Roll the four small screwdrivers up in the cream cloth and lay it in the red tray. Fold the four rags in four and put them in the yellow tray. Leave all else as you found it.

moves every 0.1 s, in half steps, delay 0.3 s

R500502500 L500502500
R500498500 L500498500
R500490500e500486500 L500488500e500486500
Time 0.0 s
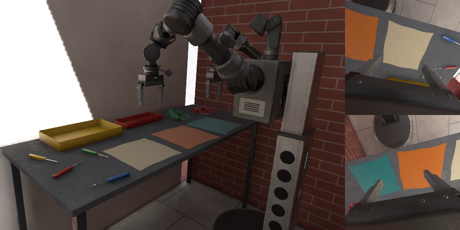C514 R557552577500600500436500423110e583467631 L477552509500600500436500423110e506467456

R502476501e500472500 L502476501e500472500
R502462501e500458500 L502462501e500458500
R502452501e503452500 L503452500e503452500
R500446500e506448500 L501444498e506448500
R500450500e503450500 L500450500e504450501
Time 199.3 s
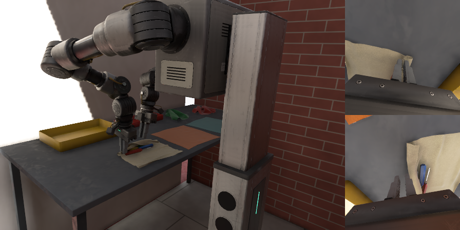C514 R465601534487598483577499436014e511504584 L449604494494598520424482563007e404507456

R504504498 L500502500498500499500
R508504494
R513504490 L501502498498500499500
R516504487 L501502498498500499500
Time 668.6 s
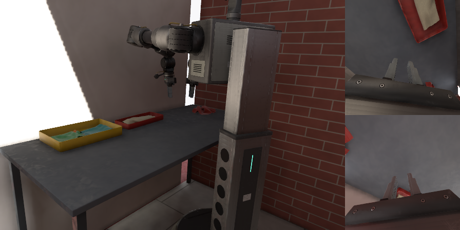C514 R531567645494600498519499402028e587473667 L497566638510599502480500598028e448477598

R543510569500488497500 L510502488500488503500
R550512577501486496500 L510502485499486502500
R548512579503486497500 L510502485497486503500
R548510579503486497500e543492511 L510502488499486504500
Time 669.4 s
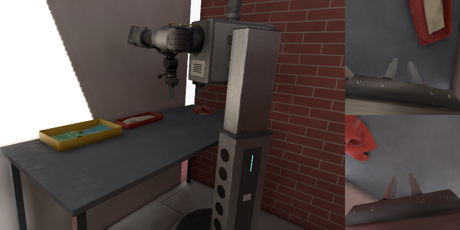C514 R546569669497600499534500406031e601473671 L500566634507600502466500594028e449478599

R547518575501492498503 L510502477499492504500
R548522576 L508502470e510484503
R548524573501498498500 L509502465497498503500e512472505
R549526571 L507502461498498506500e507476504
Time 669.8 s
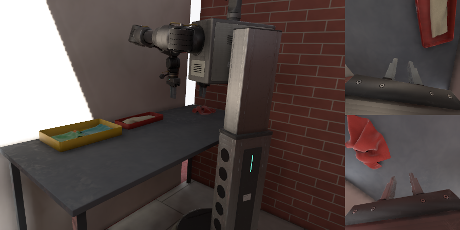C514 R557573686499600500541500409038e609474673 L502566630504600502459500591028e451476600

R546526569 L507502461498500506500e509490505
R537520553500500500500 L504502471497500503500e506496502
R521512534500500500503 L502500483
R508508512 L499502492
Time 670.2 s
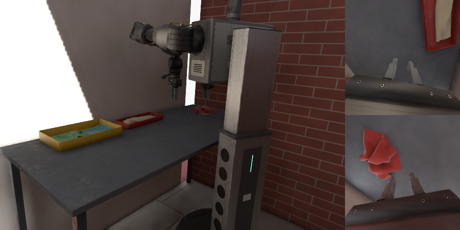C514 R566577699500600500542500409038e612476674 L503566623501600501457499590028e452473601

R502504504
L501502498
hold
hold
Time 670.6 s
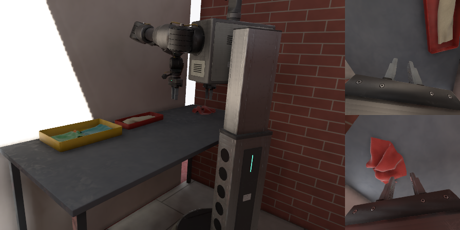C514 R570579705500600500542500409041e613479674 L504566620500600500457500590028e452472601

hold
hold
R494512498500500500495
R489526498500500500486
R480542496
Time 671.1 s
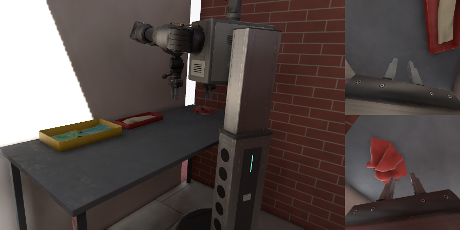C514 R570579705500600500542500409041e613479674 L504566620500600500457500590028e452472601

R476552498500500500492
R471558496
R471560496502500501495
R476560498
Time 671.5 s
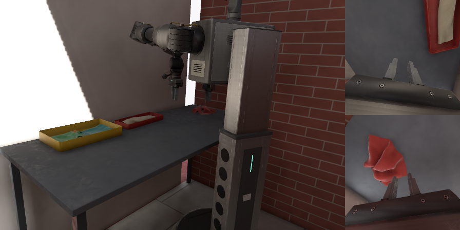C514 R568583705500600500542500409027e611482674 L504566620500600500457500590028e452472601

R481560497
R486562498
R491562498
R494548498
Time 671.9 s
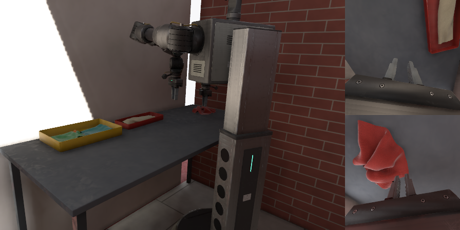C514 R562595704500600500542500409014e603491672 L504566620500600500457500590028e452472601

R496530499
R499512502
hold
R500502500
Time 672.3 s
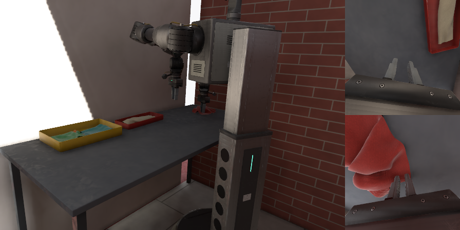C514 R560606704500600500542500409014e598501669 L504566620500600500457500590028e452472601

hold
hold
L495504488
L489508472500498500500
L482512453500496500500
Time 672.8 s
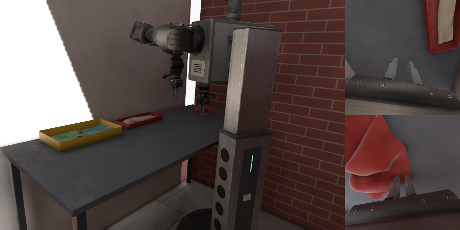C514 R560608704500600500542500409014e597502669 L504566620500600500457500590028e452472601

L479514442500494500500
L477514435499492502500
L475516434499492502500
L475516434500494500500
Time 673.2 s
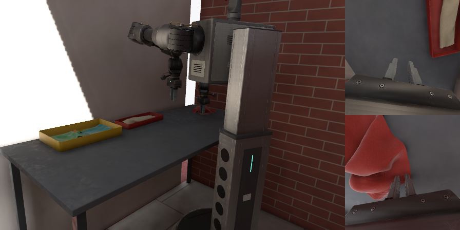C514 R560608704500600500542500409014e597502669 L501568614500600500456500590028e449473599

L477514438500494500500
L482510453
L489508470
hold
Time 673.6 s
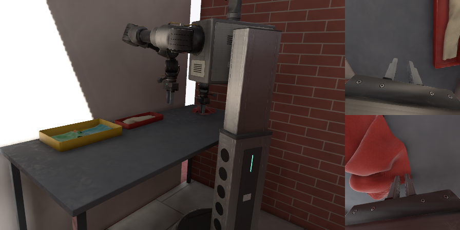C514 R560608704500600500542500409014e597502669 L496570601500600500452500587028e443476594

hold
L500502500500498500500
hold
hold
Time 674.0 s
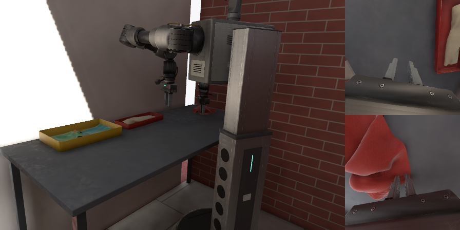C514 R560608704500600500542500409014e597502669 L494571595500600500450500587028e440478591

hold
R500504500
R500506500
R500508500
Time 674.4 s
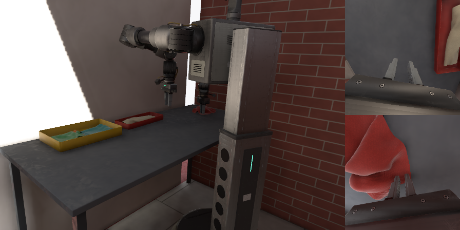C514 R560608704500600500542500409014e597502669 L494571595500600500450500586028e440478591

R498508496
R495508488500498500497
R489508480500498500496
R484508473498500499508
